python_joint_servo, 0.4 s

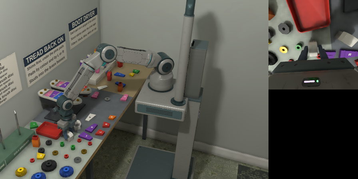R joints -38 65 14 72 -18 45 70, 498 451 38, 0 0 -100, -24 -97 0, 37. Torso joints 588. Base. Camera -201 1641 1174, 22 -82 -52, -96 -27 3
arm.servo_j([-0.657, 1.140, 0.247, 1.254, -0.310, 0.784, 1.223])
arm.gripper.move(0.037)
torso.move(0.588)
base.move(0.000, 0.000, 0.000)

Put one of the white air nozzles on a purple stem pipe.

arm.servo_j([-0.657, 1.140, 0.247, 1.253, -0.310, 0.785, 1.222])
arm.gripper.move(0.000)
